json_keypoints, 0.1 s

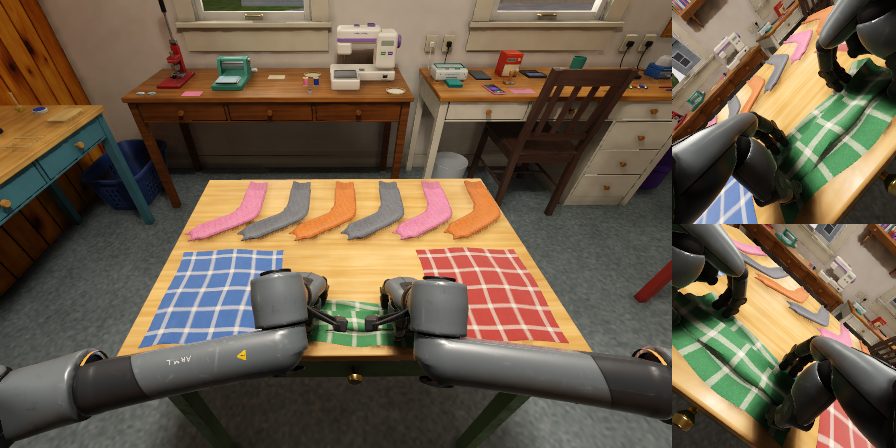R 466 -152 132, -2 0 -100, 100 -2 -2, 55, tips 17 12 123, 27 84 125, 6 83 124, -13 40 66. L 491 7 132, 0 3 -100, -95 30 1, 50, tips 17 -14 123, 27 -82 124, 6 -79 124, -13 -41 66. Base. Head -5 41. Camera 133 -7 687, 75 -7 -66, -9 -100 0
{"right": {"points": [468.4, -152.2, 252.3, 429.0, -151.6, 132.9, 503.7, -153.2, 131.7], "thumb": [16.8, 12.0, 123.4], "index": [26.9, 83.9, 124.7], "middle": [5.6, 82.5, 124.3], "ring": [-13.1, 39.9, 65.6]}, "left": {"points": [491.1, 3.4, 251.7, 457.5, 17.9, 132.2, 524.2, -2.9, 131.4], "thumb": [16.7, -14.3, 123.2], "index": [26.8, -82.3, 124.2], "middle": [5.6, -79.1, 124.1], "ring": [-13.2, -40.7, 65.5]}, "base": [0.0, 0.0, 0.000], "head": [-0.089, 0.721]}

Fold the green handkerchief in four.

{"right": {"points": [459.5, -151.5, 252.4, 412.5, -151.3, 134.8, 493.3, -152.3, 130.4], "thumb": [16.8, 6.0, 123.4], "index": [27.4, 87.9, 124.7], "middle": [5.6, 88.1, 124.3], "ring": [-13.1, 39.9, 66.6]}, "left": {"points": [478.8, 2.5, 250.5, 436.9, 18.7, 132.9, 509.8, -2.6, 128.6], "thumb": [16.7, -8.3, 123.2], "index": [27.3, -85.3, 124.7], "middle": [5.6, -85.1, 124.1], "ring": [-13.2, -39.7, 66.6]}}
